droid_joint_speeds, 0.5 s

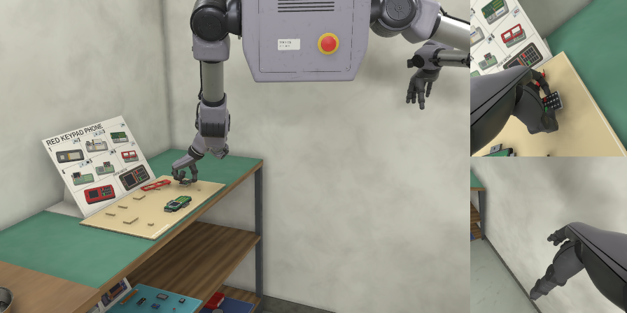R joints -13 72 124 45 -58 38, 456 -444 344, 0 0 -100, 100 0 0, 96, tips 15 -12 123, 26 105 124, 5 106 125, -16 106 122, -40 102 103. L joints 23 4 41 -39 -60 95, 517 407 20, 0 0 -100, -23 -97 0, 16, tips 15 -24 108, 23 -67 109, 5 -44 71, -11 -40 63, -27 -38 57. Torso joints 675. Base. Camera -1131 97 648, 95 6 -30, 6 -100 -2

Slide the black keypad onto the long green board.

[0.00, 0.00, 0.00, 0.00, 0.00, 0.00, 0.00, 0.000, 0.000, 0.000, 0.000, 0.000, 0.000, 0.000, 0.000, 0.000, 0.000, 0.000, 0.000, 0.000, 0.000, 0.000, -0.45, -0.01, 0.71, 0.08, -0.23, -0.16, 0.98, 0.000, 0.000, 0.000, 0.000, 0.002, 0.000, 0.000, 0.000, -0.009, 0.000, 0.000, -0.007, 0.000, -0.001, -0.005, 0.000, 0.000, 0.000, 0.000]
